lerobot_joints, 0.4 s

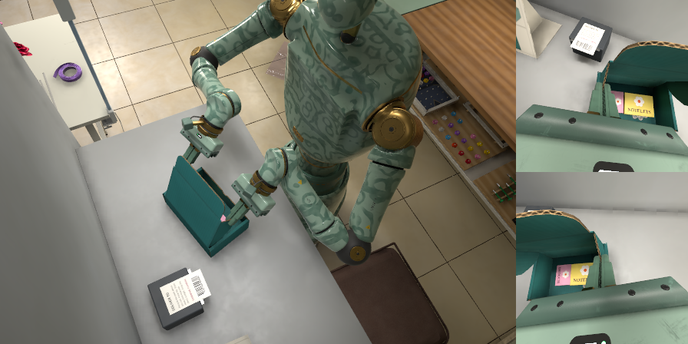R joints 61 20 -61 116 57 -113 90, 540 -31 163, 70 17 -69, 27 -96 4, 2. L joints 52 35 -52 132 66 -135 114, 504 178 164, 71 11 -69, 11 -99 -5, 2. Torso joints 290. Base. Camera 688 478 1117, -30 -36 -88, -85 51 8
{"right_j1.pos": 61.5, "right_j2.pos": 20.2, "right_j3.pos": -61.3, "right_j4.pos": 116.4, "right_j5.pos": 56.6, "right_j6.pos": -112.6, "right_j7.pos": 90.2, "right_grip.pos": 2, "left_j1.pos": 52.3, "left_j2.pos": 35.3, "left_j3.pos": -52.2, "left_j4.pos": 132.2, "left_j5.pos": 66.0, "left_j6.pos": -135.4, "left_j7.pos": 114.0, "left_grip.pos": 2, "t1.pos": 290.1, "forward.pos": 0.0, "left.pos": 0.0, "turn_left.pos": 0.0}

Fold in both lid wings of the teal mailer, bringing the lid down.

{"right_j1.pos": 55.2, "right_j2.pos": 21.6, "right_j3.pos": -69.3, "right_j4.pos": 117.6, "right_j5.pos": 29.1, "right_j6.pos": -103.6, "right_j7.pos": 101.9, "right_grip.pos": 0, "left_j1.pos": 50.7, "left_j2.pos": 31.7, "left_j3.pos": -66.8, "left_j4.pos": 129.0, "left_j5.pos": 39.3, "left_j6.pos": -132.5, "left_j7.pos": 127.1, "left_grip.pos": 0, "t1.pos": 290.1, "forward.pos": -0.1, "left.pos": 0.0, "turn_left.pos": 0.0}
